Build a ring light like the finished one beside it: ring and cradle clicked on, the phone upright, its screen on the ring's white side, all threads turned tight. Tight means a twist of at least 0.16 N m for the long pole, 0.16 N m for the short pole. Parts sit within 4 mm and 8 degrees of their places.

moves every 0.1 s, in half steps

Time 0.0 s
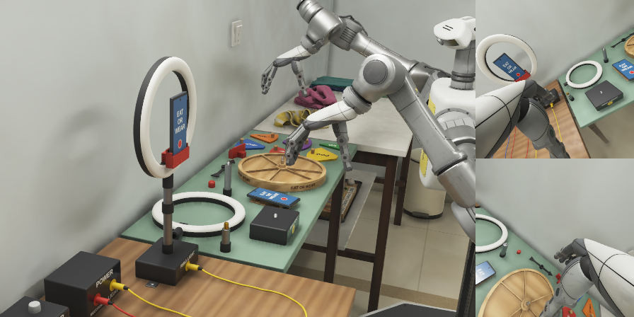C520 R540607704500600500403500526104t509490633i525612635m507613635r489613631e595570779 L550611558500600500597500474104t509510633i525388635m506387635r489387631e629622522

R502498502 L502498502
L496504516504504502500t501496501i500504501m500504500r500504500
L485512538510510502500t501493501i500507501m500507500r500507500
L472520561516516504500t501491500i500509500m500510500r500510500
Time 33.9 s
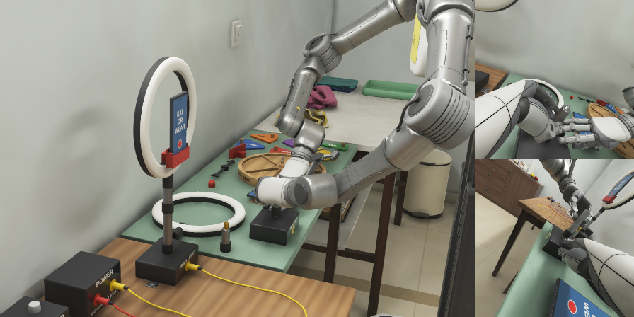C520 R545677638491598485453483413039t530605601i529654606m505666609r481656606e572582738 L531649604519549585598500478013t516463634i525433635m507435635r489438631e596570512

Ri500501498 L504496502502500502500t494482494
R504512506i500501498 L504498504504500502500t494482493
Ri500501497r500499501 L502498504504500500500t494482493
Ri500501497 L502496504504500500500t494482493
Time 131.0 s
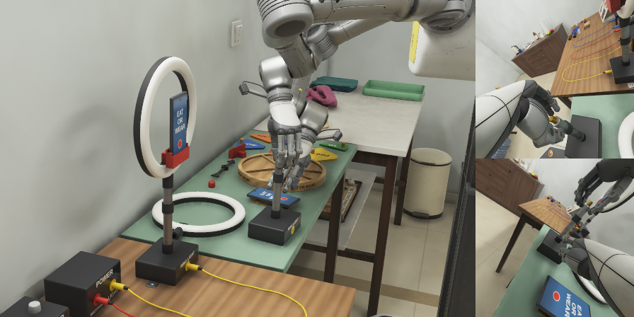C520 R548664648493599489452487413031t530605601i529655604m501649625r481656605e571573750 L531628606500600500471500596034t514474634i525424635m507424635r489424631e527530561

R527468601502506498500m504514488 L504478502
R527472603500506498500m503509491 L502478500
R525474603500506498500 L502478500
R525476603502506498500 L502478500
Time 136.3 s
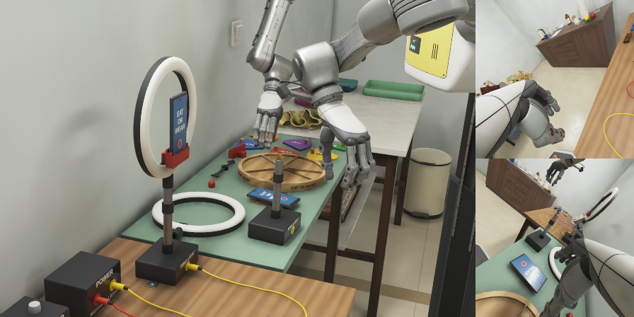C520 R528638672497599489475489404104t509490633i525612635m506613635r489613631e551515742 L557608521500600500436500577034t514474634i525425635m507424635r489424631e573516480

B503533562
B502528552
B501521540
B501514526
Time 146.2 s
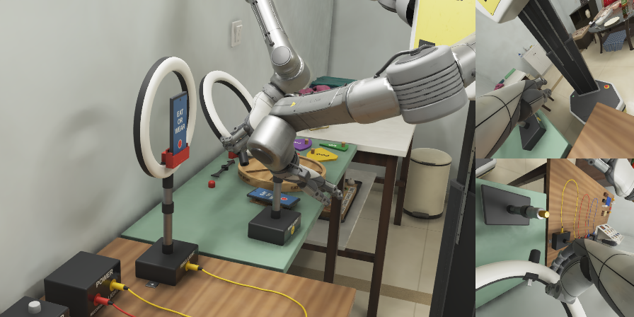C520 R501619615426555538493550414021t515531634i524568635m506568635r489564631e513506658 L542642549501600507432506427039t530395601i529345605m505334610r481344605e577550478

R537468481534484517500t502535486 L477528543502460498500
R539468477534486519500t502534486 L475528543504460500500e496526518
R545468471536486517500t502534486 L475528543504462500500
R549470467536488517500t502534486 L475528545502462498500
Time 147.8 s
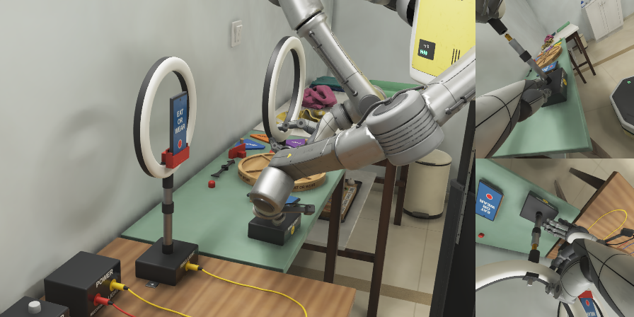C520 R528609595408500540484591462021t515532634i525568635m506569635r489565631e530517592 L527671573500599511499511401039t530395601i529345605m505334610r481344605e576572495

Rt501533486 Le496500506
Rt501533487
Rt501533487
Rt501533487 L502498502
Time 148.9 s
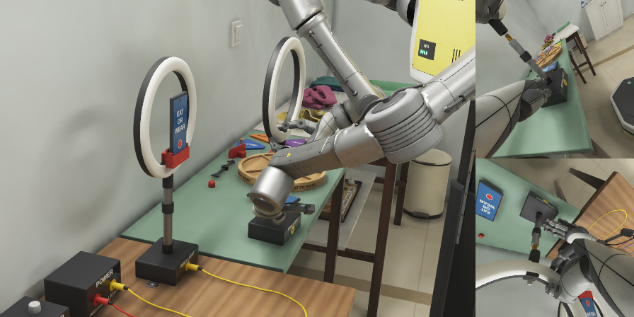C520 R528609595408500540484591462021t515532634i524569635m506569635r489565631e530517592 L527670574500599512499512401039t530395601i529345605m505334610r481344605e575571495

Rt500533487 L502506500
Rt500533487 L502518498
Rt500533487 L502526498
Rt500533487 L500526500
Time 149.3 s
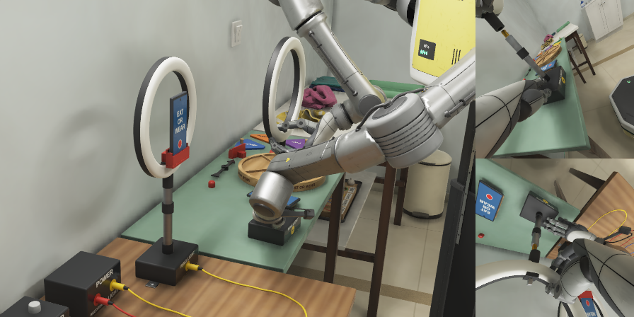C520 R528609595408500540484591462021t515532634i524569635m506569635r489565631e530517592 L527674573500599512499512401039t530395601i529345605m505334610r481344605e576574496

Rt500533487 L500522500
Rt500533487 L504522498
Rt500533487
R500500502t500533487 Li499501502m499505505
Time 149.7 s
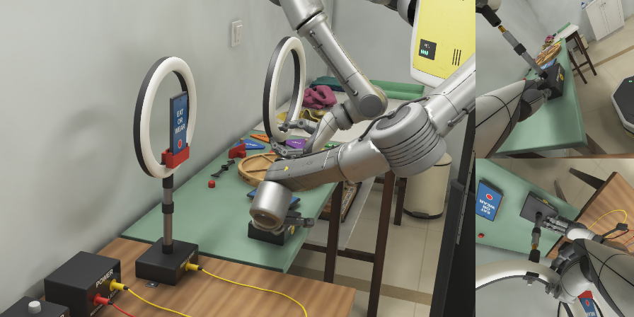C520 R529609595408500540484591462021t515532634i524569635m506569635r489565631e530517592 L527677573500599514499514401042t530395601i529343602m505330605r481342603e578578498

Rt500533487 Li500502503m499506507r500503503
Rt500533487 Lm499507507
Rt500533487 L502506502i500501501m499505506r500503504
Rt500533487
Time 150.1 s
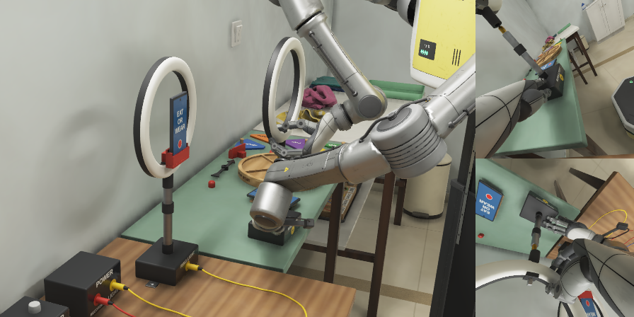C520 R528609595408500540484591462021t515532634i524569635m506569635r489565631e530517593 L527677573500599515499515401042t531395601i529343603m505331605r480342603e579579498

Rt500533487 Li500501501m500508509r501503504
R500498504502500498500t500533487 Li501503503m500508510
R500498504504502498500t500533487e492502512 L502510500m500509510
R498498504504504498500t499533487e492502512 Li500504504m500509510r501504504
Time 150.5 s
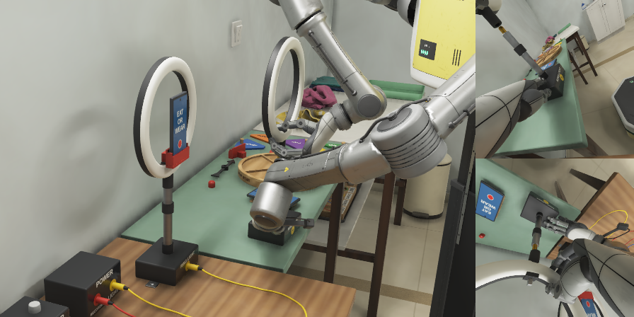C520 R528609595408500540484592464021t515532634i524569635m506569635r489565631e529517593 L527677573500599515499515401041t531395601i529344603m505331606r481342604e579579497

R498500504504506496500t499533487 Lm499508509
R498500502504504496500t499533487 L502512500r501504505
R498500502504504496500t499533487 Li500504504
R498500502504504498500t499533487 Li500504505m499508510r501504505
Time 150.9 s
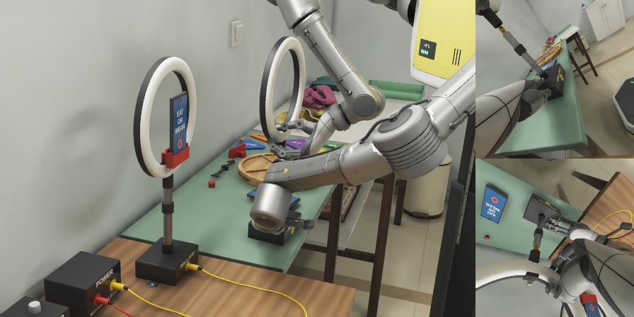C520 R528610595410501543485593467021t515532634i524569635m506569635r489565631e528517595 L527677573499599516499516401041t531395601i529345603m505331606r481343604e579580498

R498504502t499533487 Lr501504504
R500506504t499533487 Lm499510511r501505505
R502506504t499533487 Lm499510512r501504504
R502506502t499533487 Lm499511512
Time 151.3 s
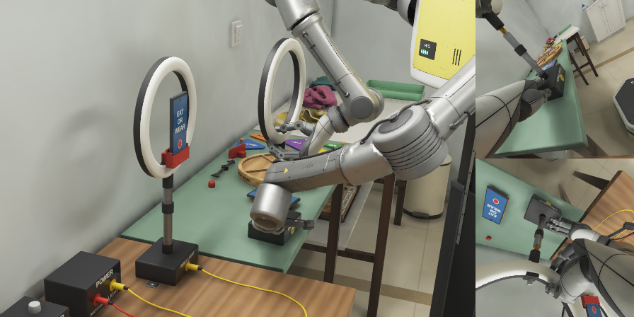C520 R528611596410501544485593468021t515532634i524569635m506569635r489565631e528518595 L527677573499599516499516401041t531395601i529345604m505332607r481343605e579580498

R500506502t499533487 L502514498m499512513r500504504
R500506502t499533487
R500508502t499533487
R502508502t499533487 Lm499513513r501504505
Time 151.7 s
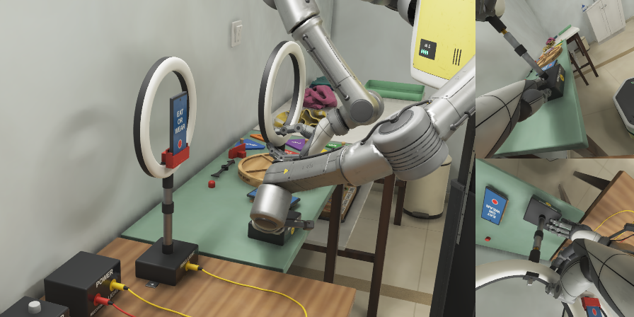C520 R527613596410501544485593468021t515532634i524569635m506569635r489565631e528519594 L527677573499599517499517401041t531395601i529345604m505332608r481344605e579580498

R502506502t499533487 Li500504505
R500506502t499533487
R500506504t498533487 L504512498m499513513
R500506504t498533487 Li500504504m499514513
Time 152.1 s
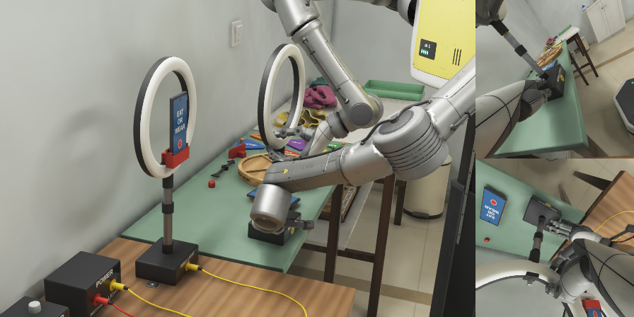C520 R527614596410501544485593468021t515532634i524569635m506569635r489565631e528521594 L527677573499599517499517401040t531395601i529345605m505333608r481344606e579580498

R502506502t498533487 Li500504504m499514513
R502506502t498533487 Li500503503m499514514
R500498502t498533487 Lr501503503
Rt498533487
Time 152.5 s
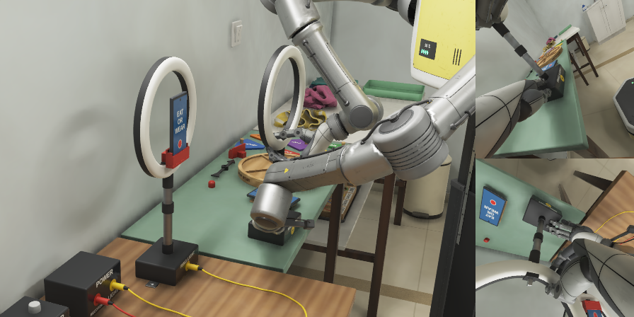C520 R527615596410501544485593468021t515531634i524568635m506568635r489564631e529521594 L527677573499599517499517401040t531395601i529346605m504333608r481344606e579580498

Rt498533486
Rt498533486 L502512496i501503503m499515515
R502498502t498533487
Rt498533487 Lm499516515
Rt498533487 Li500502502m499516516
R502502502t498533487
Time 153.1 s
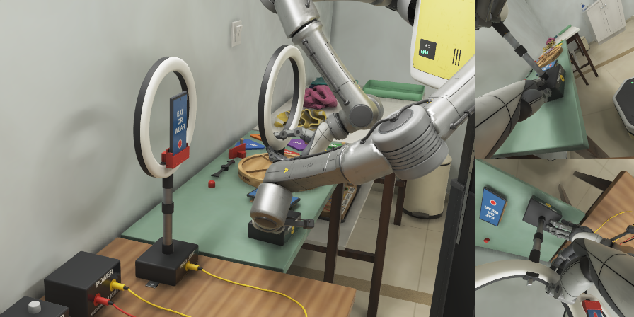C520 R527615596410501544485593468021t515531634i524568635m506568635r489564631e529521594 L527677574499599517499517401039t531395601i529346605m504333609r481344606e579580498

R502508502t498533487 L502512496r501502502
R502512502t498533487 Lm500517516
R502516502t498534486 Li501502502
R502516504t498534486m501493497 Lm500517516
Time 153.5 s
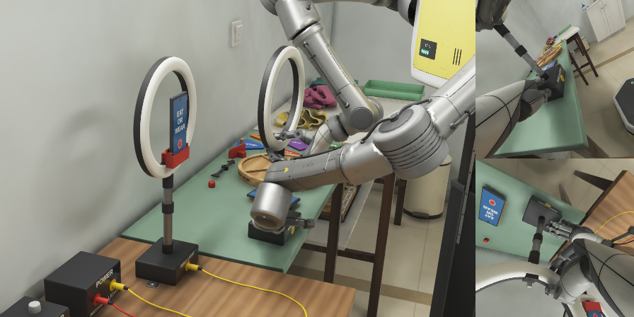C520 R527616595410500544484593468021t515529634i524566635m506566635r489563631e529523593 L527677573499599516499516401039t531395601i529346605m505333609r481345606e579579498

R502516504t498536486i499485494
R502516504t498537486i499487495m500496499r500499500
Rt505539486i498486494m499494498r500499500 Lm500517516
Rt505540485 Lm500518516
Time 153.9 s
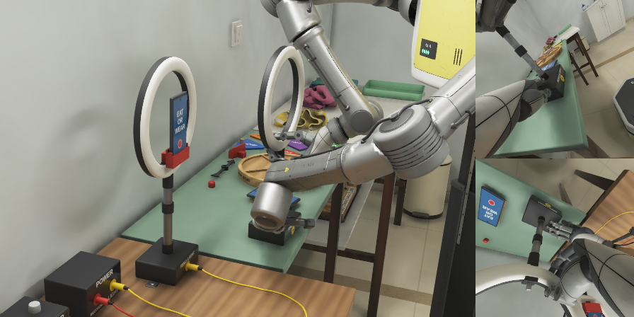C520 R528617595410500544484593468021t514525635i524563634m506563634r489561631e529524593 L527677573499599516499516401039t531395601i529346605m505334609r481345606e579579498

Rt505540485r500501500 Lr501501502
Rt505539486i499488495m500496498 Lm499518517
R502506504t505539486 Li500501502r500501501
R502498504t505538486r500499500 Lr500500501
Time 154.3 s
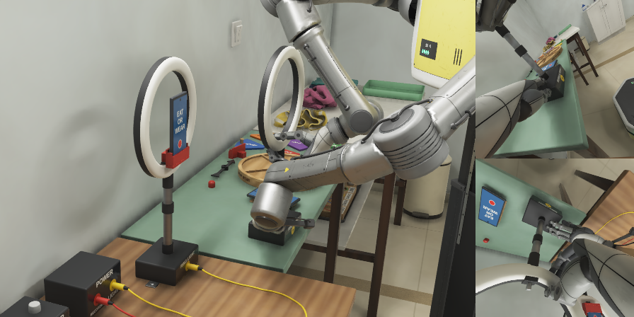C520 R528617595410500544484594468021t514526634i523563634m506564634r489562631e529524593 L527677573499599516499516401040t531395601i529345605m505333609r481344606e579579498

R500494506t504538487r500498499 Li500501501
R500490504t504534489i499488495 Li500501501m499519518r500501501
R500492504t501516497i500493498m500497499r500499500 L502510498r500500499
Rt500497500i500498499m500498499r500499500 Lm499520518
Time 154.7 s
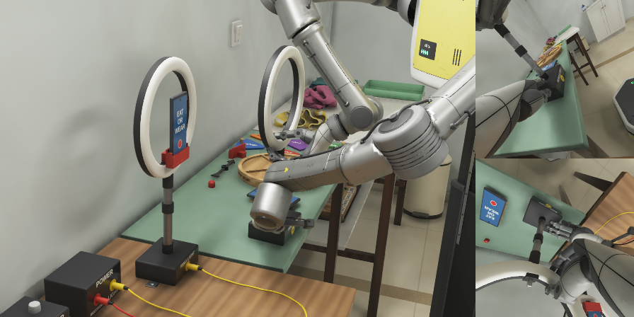C520 R528616596410501544485594468022t515529634i524567635m506567635r489564631e529522593 L527676573499599516499516401039t531395601i529346605m505334609r481344606e579579497

R500496502m500498499r500499500 Lr500501500
Rt499497500i499498499m500498499r500500499 Lr500500501
Rt500498500m500499499 Lr500499500
Rt500497500i499499499m500500499r500501499
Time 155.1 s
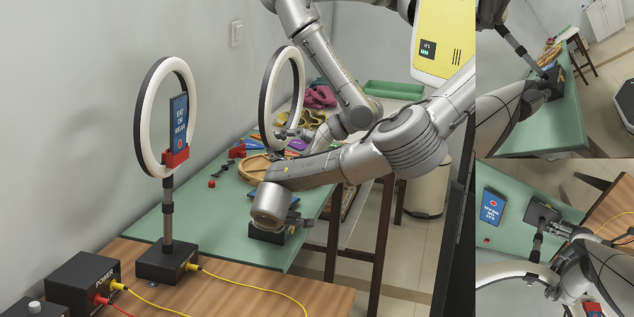C520 R528615596410501544485594468027t514525634i523569635m506568634r489565631e529521593 L527676574499599516499516401039t531395601i529346606m505334610r481343605e579579497

Rt499495500i500502500m500504500r500506500 Li500500499
Rt499495500i501508500m500510500r500512500
Rt499496499i501512500m500514500r500515500 Lm500520517
Rt500499500m500509501r500511500 Li500499500
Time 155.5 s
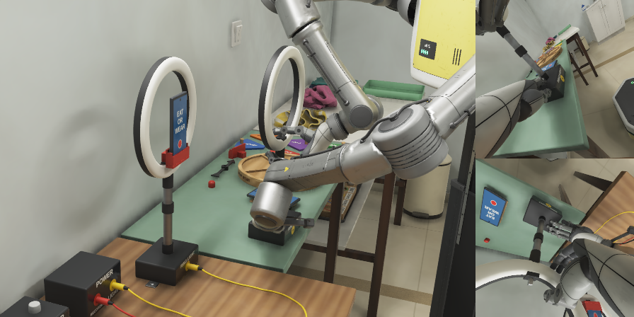C520 R528615596410501544485594468044t514520634i524579635m506581634r489578631e529521593 L527676574499599516499516401039t531395601i529346605m504334610r481343605e579579498

Ri501504501m500503501 Li500499500
Rr500501501
Rm500499500
Lm500520518
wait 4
R500500502
hold
hold
R502500500 L502508496m500521519
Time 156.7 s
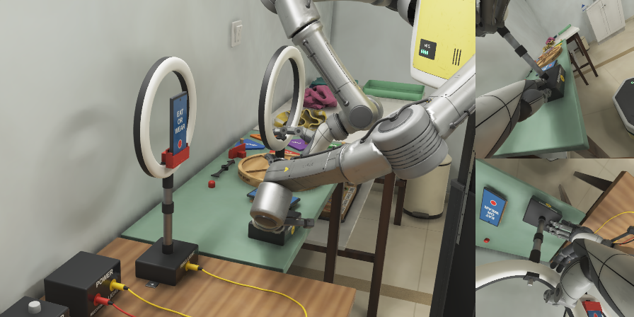C520 R527615596410501544485594468044t514520634i525581636m506581635r489581632e529521593 L527676574499599516499516401040t531395601i529345605m505334609r481343605e579579498

R514500494 L502486496
R532500487 L500460492
R549498477 L501438468e481436461
R559498472 L502430442
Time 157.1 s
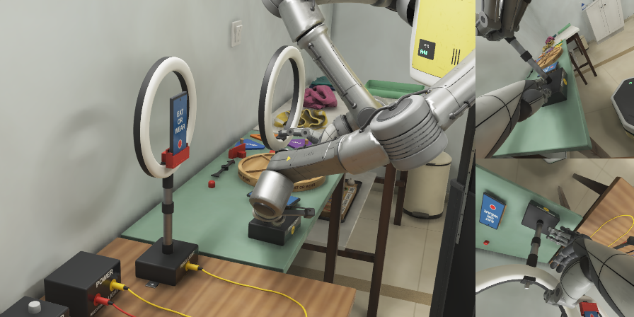C520 R533616593410501544485594468044t514520634i525581636m506581635r489581632e532523590 L527669571500599513499513401030t531395601i529345605m505352626r481343605e577572492

R561498474e525524471 L502442426496496500500m500492494
R555498479e521526479 L502464424498494500500m500483486
R540500485e512524488 L502480436498494498500m500483485
R528500491e506518494 L499488454498496498500m500490490
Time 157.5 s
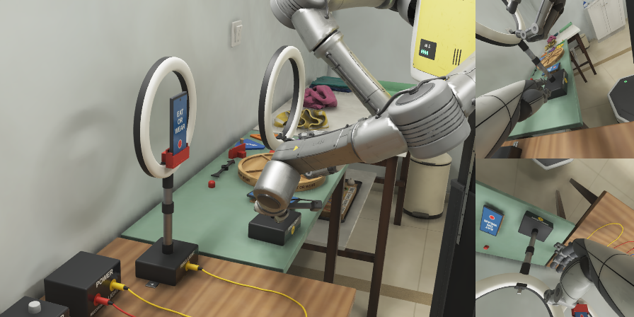C520 R544615588410501544485594468044t514520634i525581636m506581635r489581632e536528584 L527661556499599512502512401037t531395601i529345605m505338615r481343605e581564481

R514500496e502514500 L501494478
L500496494m500498497
hold
Lm500500499
